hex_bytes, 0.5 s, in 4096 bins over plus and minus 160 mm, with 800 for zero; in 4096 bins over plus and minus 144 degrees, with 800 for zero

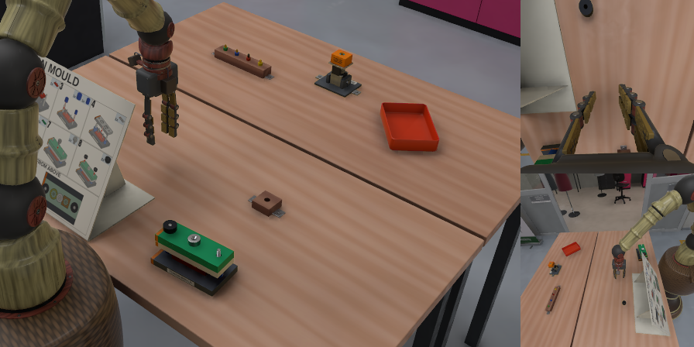R -192 1003 1467, 1 100 -2, 64 1 77, 48. Base. Camera 1100, 3 61 80, 100 -5 0

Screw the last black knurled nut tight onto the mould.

DF07588907FD8006B1A28800800800
